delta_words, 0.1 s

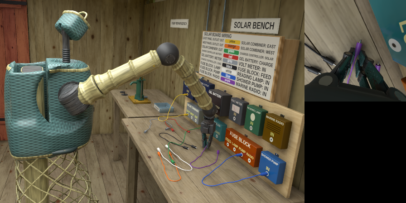R 378 694 1661, 5 99 9, 88 0 -48, 14. Base. Camera 726, 1 26 97, 100 -5 0

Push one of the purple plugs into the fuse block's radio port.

R left 20 up 41 near 9 ccw 10 close 14 B500500500
